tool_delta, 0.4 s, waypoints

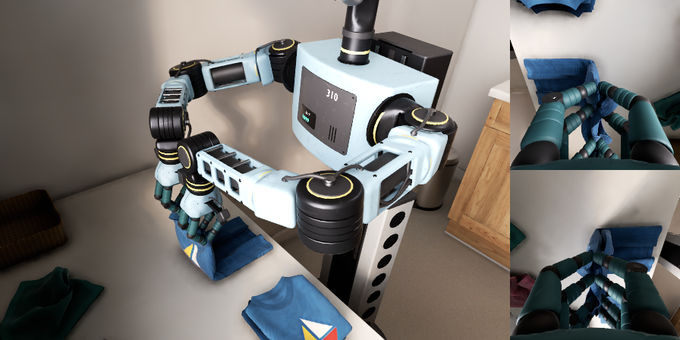R -166 593 714, 3 100 -2, 81 -1 59, 0, tips 18 -10 129, 19 5 128, -19 7 128, -19 -8 129. L -101 608 635, -2 100 3, -78 0 -63, 0, tips 19 11 129, 19 -5 127, -19 -8 129, -19 8 129. Base. Camera 759, 1 56 83, 100 -3 0

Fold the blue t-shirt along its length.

R499462513501499505501t500517491i500476484m500474484r500526484 L500533513500500494500t500483491i500524485m500527483r500473483 B500500500
